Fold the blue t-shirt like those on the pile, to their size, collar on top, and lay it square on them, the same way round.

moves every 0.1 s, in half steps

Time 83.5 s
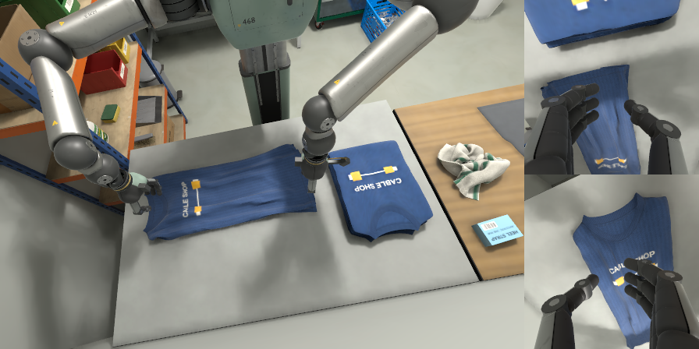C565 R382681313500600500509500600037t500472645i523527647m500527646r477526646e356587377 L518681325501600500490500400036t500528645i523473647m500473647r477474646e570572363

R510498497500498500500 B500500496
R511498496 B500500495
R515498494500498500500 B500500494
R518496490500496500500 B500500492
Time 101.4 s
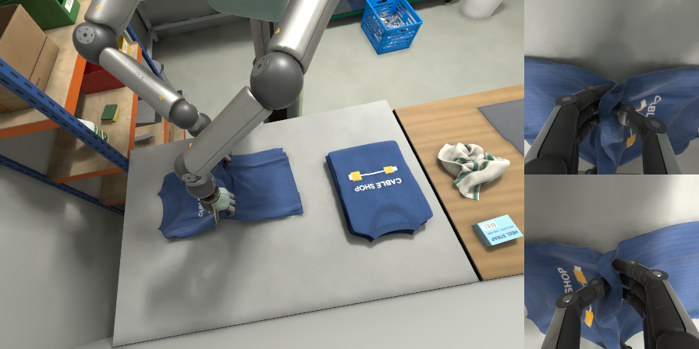C565 R434702357502600500599498517006t500492642i523510645m500515646r477511645e379593391 L442702309502600500401502484006t500508642i523490645m500484646r477487645e494584335

hold
hold
hold
hold
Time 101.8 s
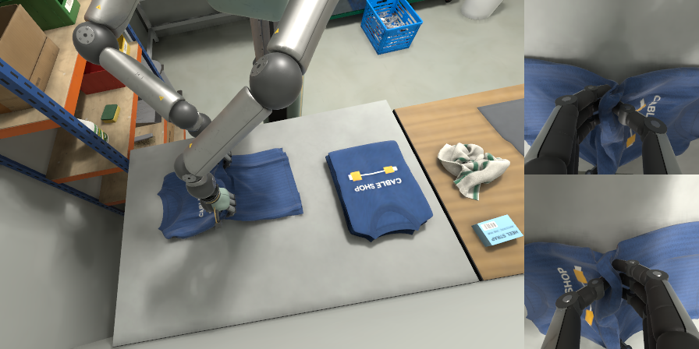C565 R434702357502600500599498517006t500492642i523510645m500515646r477511645e379593391 L442702309502600500401502484006t500508642i523490645m500484646r477487645e494584335

L502496504
hold
hold
R501488502 L503486501
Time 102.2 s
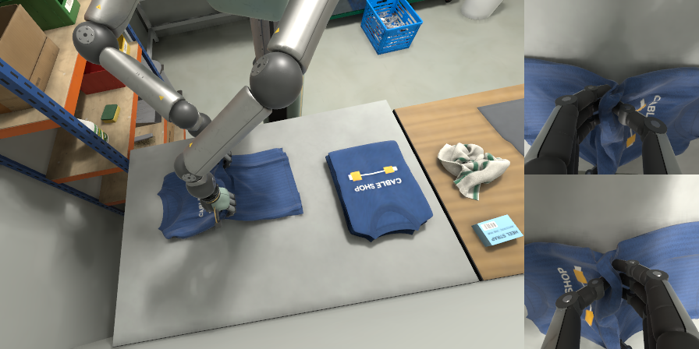C565 R434702357502600500599498517006t500492642i523510645m500515646r477511645e379593391 L442702309502600500401502484006t500508642i523490645m500484646r477487645e495584335

R501478502499500503500 L504476503499498503500
R501472502 L504470503500498504500
R502472504499498503500 L502470504
R500468504500500504500 L504468503499500503500i500503499
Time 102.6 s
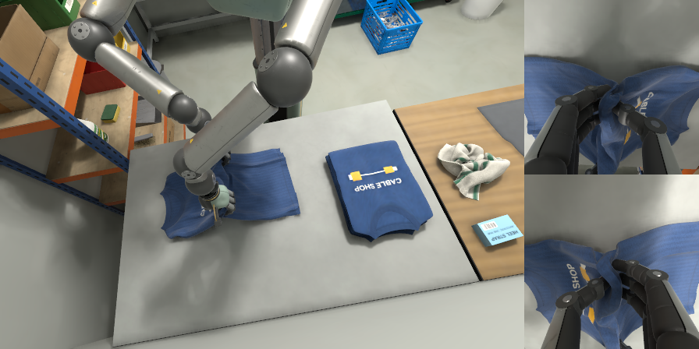C565 R434696357500600500599500517006t500492642i523510645m500515646r477510645e378591390 L442696309499600500402499483006t500508643i523490645m500484646r477487645e498580333

R499466503500500504500 L501466502500500504500
R501464502500500504500 L501462502500500504500
R503462501498500505500 L502460504498500505500
R504460503498500505500e507462485 L503460501498500505500t500492497
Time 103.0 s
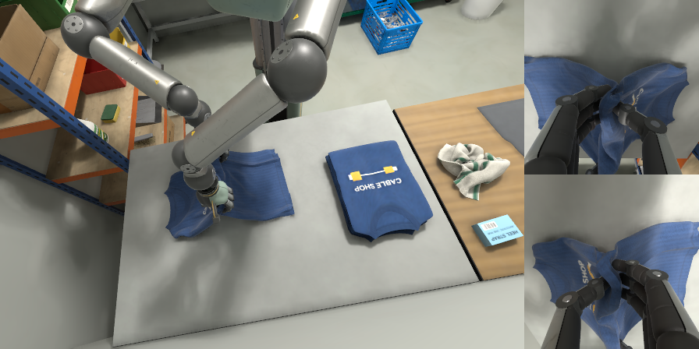C565 R434689357497600499598504517006t500492642i523510645m500515646r477510645e379586388 L442689309496600499402496483006t500508643i523491645m500484646r477487645e504574330

R502460504498500505500e512450480 L503460501500500504500
R501458502498500505500e512444480 L501456502500500504500r500504499
R499456503499500507500e515442481 L502456504498500505500m500507498
R500454504499500507500e515440482 L502454504498500505500i500503499
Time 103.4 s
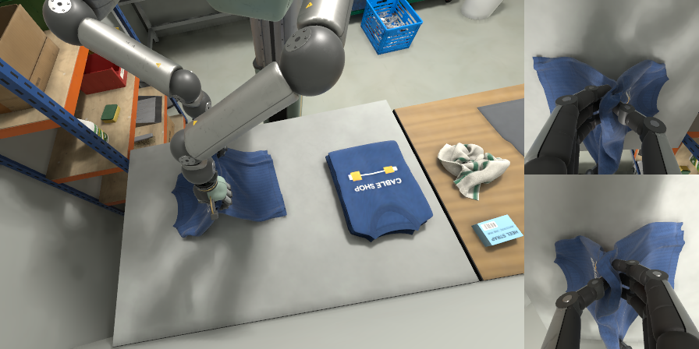C565 R434679357491600498598509517006t500492642i523510645m500515646r477510645e381574384 L443679309492600499402492483006t500507643i523491645m500484646r477488645e509568328

R502454504501500506500e519446485 L504454503499500507500
R502454504499500507500e518450488 L504452503499500507500
R501454502499500507500e519446489 L501452502499500507500
R500454504499500507500e520442491 L502454504499500507500
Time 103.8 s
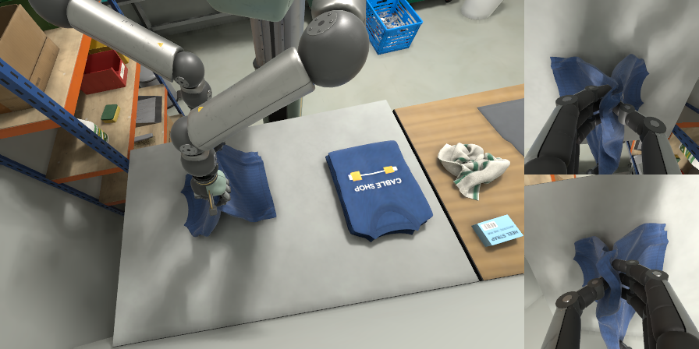C565 R434669357486599498598514517006t500492642i523510645m500515646r477510645e385562381 L443669309486599498403486483006t500508643i523491645m500484646r477488645e516562326

R501450502498500508500e527436492 L501450502498500508500
R502452504499500507500e525440496 L502452504499500507500
R499452503499500507500e524450498 L501450502499500507500
R499452503499500510500e522450499 L501452502499500507500
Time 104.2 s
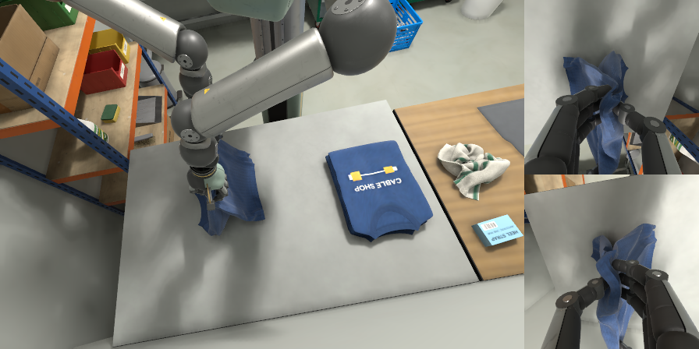C565 R435659357482598497597519517006t500492642i523510645m500515646r477510645e391549380 L443659308481598497403481483006t500508643i523491645m500484646r477488645e522557326

R499452503499500510500m500493498e532444501 L501452502498500508500
R502452504499502510500e536438503 L502450504498500508500
R502452504499502510500e535442506 L502452504499500510500t500491496
R502452504499500510500i500497499e532448508 L502452504499502510500
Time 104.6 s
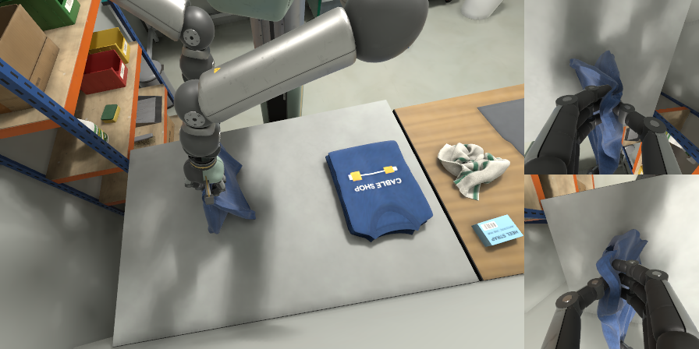C565 R435648357473596495595527516006t500492643i523510645m500515646r477510645e398536381 L443648308473596496405473483006t500508643i523491645m500484646r477488645e529552326

R500456504499500510500e531450511 L502454504498502508500
R499456503498500508500m500493498e534448513 L499454503498500508500r500504499
R499456503499500507500e528454514 L499456503500500509500
R499458503499500507500e519470510 L500458504499500507500i500503499
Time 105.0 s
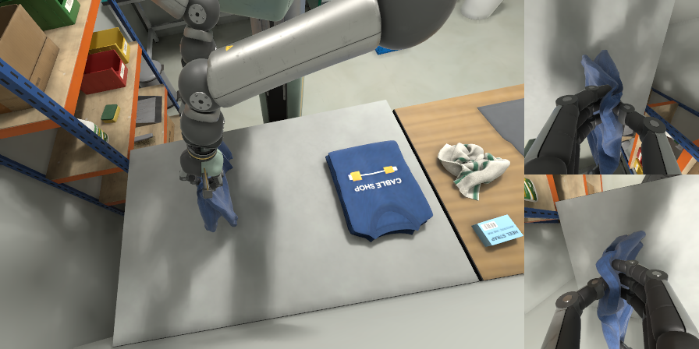C565 R435638357468594494593533516005t500492643i523509645m500515646r477510645e405524384 L443638308467594495407467484006t500507643i523491645m500484646r477488645e536548326

R499462503499500507500t500508497e514478508 L502462504499498507500
R498464501499498507500e521468514 L501462502499498507500
R498466501498496505500e527460520 L501464502498498505500
R496466502498496505500e521466518 L504464503498496505500
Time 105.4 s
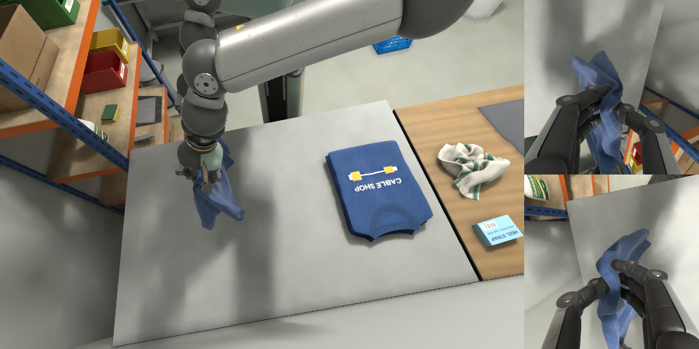C565 R435630357463593493591537517005t500492643i523509645m500515646r477510645e410517387 L444630308463593493409462483006t500507643i523491645m500484646r477488645e541545327

R496468500498496505500i500497499m500492498e511478512 L505468502498496505500
R495470498498496505500e506484511 L504470500499496503500
R495472498500496504500e504484511 L503472501499494503500
R495476498499496503500r500496499 L503474501499494503500
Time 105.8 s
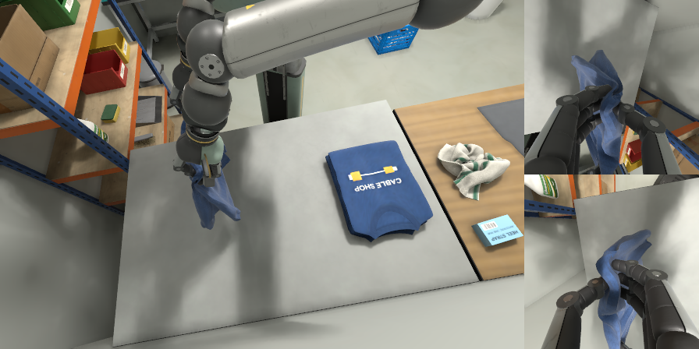C565 R434624356460591491589541520005t500492643i523509645m500514647r477510645e412512390 L445624308460591491411460479006t500507643i523491645m500484646r477488645e544543328

R496476497499494503500t500509496i500497499 L504476500499496503500
R497478499499494503500 L504478500499496503500
R496482502499496503500 L504482503499496503500
R496488502 L502488504
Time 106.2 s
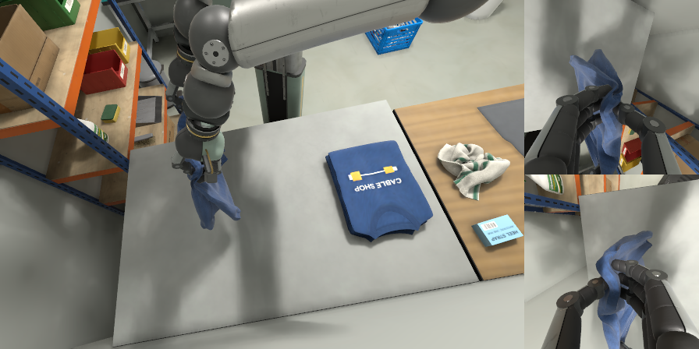C565 R433620355459591490588542523005t500492643i523509645m500514647r477510645e412509392 L446620307459591490412458477006t500507643i523491645m500484646r477488645e547542329

hold
hold
hold
hold
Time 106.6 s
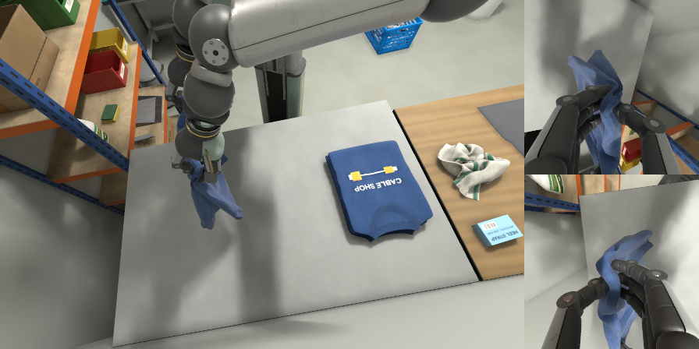C565 R433620355459591490588542523005t500492643i523509645m500514647r477510645e412509392 L446620307459591490412458477006t500507643i523491645m500484646r477488645e547542329

hold
R498498505 L498496505
R497500506 L495496507
hold
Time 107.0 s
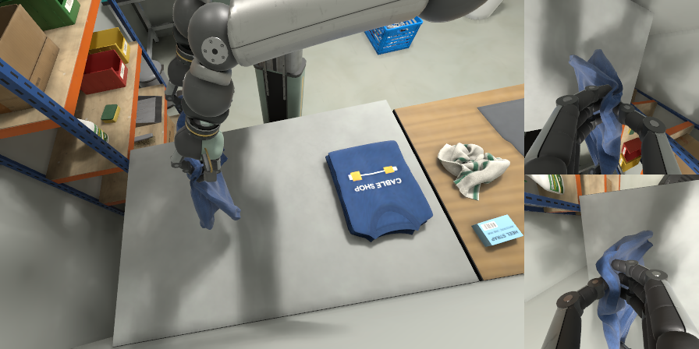C565 R433620355459591489588542523005t500492643i523509645m500514647r477510645e412509392 L445620307459591490412458477006t500507643i523491645m500484646r477488645e547542329

hold
R497498504
L499498503
hold
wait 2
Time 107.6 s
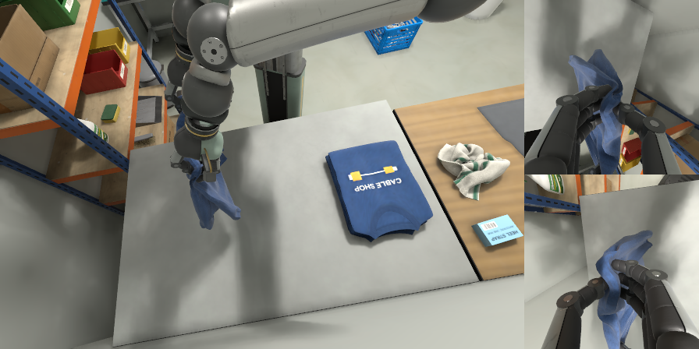C565 R432620355459591490588542523005t500492643i523509645m500514647r477510645e412509392 L445620307459591490412458477006t500507643i523491645m500484646r477488645e546542329

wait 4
B500500501
B500500507
B500500516
B500500525
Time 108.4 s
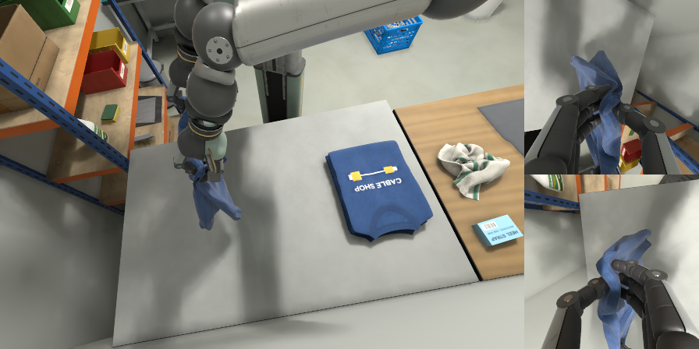C565 R434620354459591489587542525005t500492643i523509645m500514647r477510645e413509391 L448620307459591489413458475006t500507643i523491645m500484646r477488645e549542331

B500500533
Ri500497499 B500500541
B500500549
Lm500508498 B500500556
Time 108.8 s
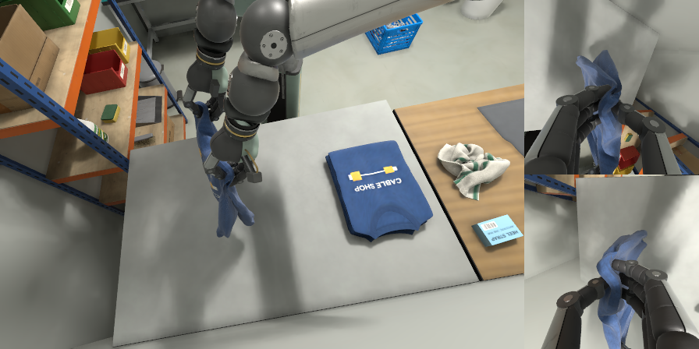C565 R447620348461591484583542536005t500492643i523509645m500514647r477509645e421509383 L467620303461591484417458464005t500507643i523491645m500484646r477488645e564542340

Rm500492497 B500500561
B500500566
Li500503499 B500500573
Lr500504499 B500500575
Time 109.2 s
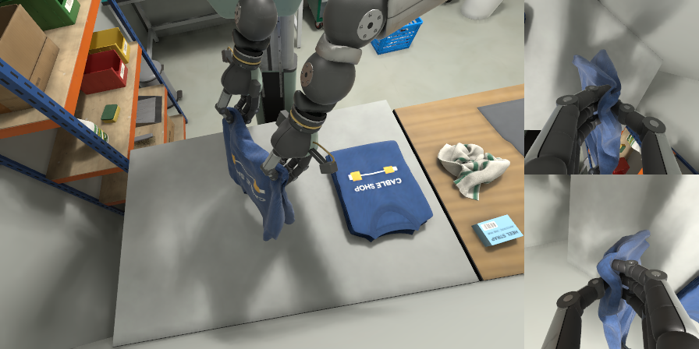C565 R469620343465591476574542552005t500492643i523508645m500514647r477509645e437509371 L497620303465591476426458448005t500507643i523492645m500484647r477489645e585542358

B500500577
B500500580
B500500581
B500500580
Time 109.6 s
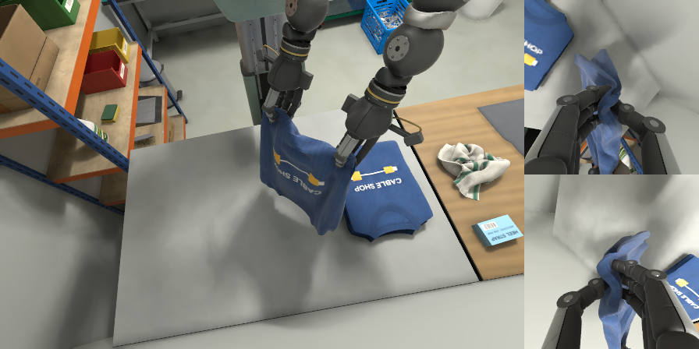C565 R496620343472591468560542568005t500492643i523508645m500514647r477509645e458509362 L533620310472591469440458432005t500507643i523492645m500484647r477489646e604542385

B500500580
B500500577
Li500503499 B500500573
B500500571
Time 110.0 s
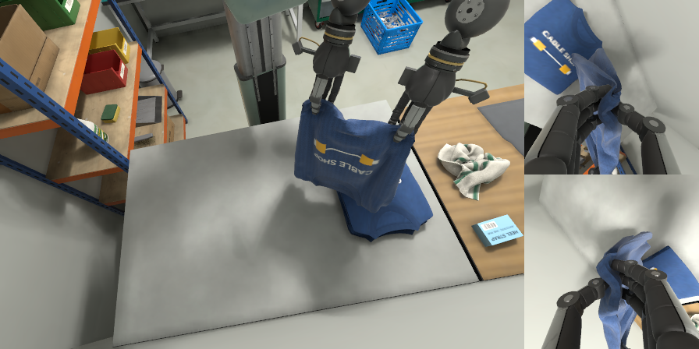C565 R519620348479591463544542579005t500492643i523508645m500515647r477509645e480509359 L562620324479591463456458421005t500507643i523492645m500484647r477489645e617542416

B500500565
Lt500491496 B500500561
B500500554
B500500545
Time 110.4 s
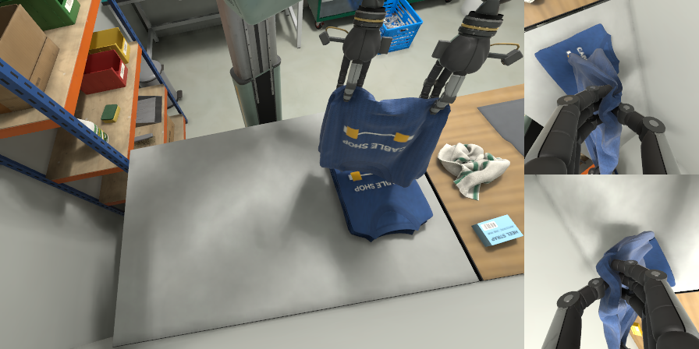C565 R540620358487591460526542587005t500492643i523508645m500515647r477509645e497509359 L587620344487591460474458413005t500506643i523493645m500484647r477490645e621542441

B500500538
Lm500509497 B500500531
B500500522
B500500513
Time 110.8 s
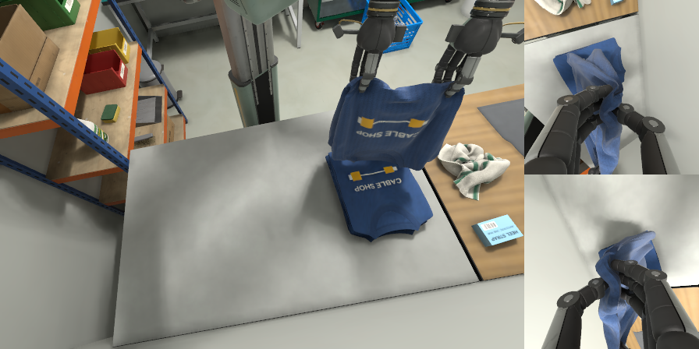C565 R549620364491591458517542589005t500492643i523508645m500515647r477509645e506509361 L597620354491591458483458411005t500506643i523493645m500484647r477490645e622542455

hold
hold
B500500500
hold
